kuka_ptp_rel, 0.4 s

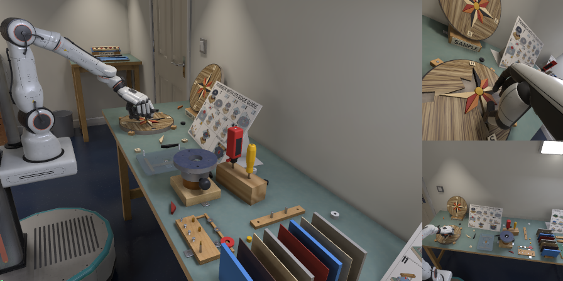R joints -20 -7 132 -72 52 87, 536 37 857, 11 -7 -99, 76 -63 13, 16, tips 24 39 155, 25 93 157, 9 61 105, -14 57 93, -30 56 83. Torso joints 360. Base. Camera 141 -1448 1434, 44 80 -41, 89 -46 4

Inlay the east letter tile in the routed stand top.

PTP_REL {A1 8.76, A2 3.47, A3 -4.13, A4 1.54, A5 -2.70, A6 -0.28}
GRIP(14.7)
SET_thumb({thumb_x -0.1, thumb_y 1.2, thumb_z -0.1})
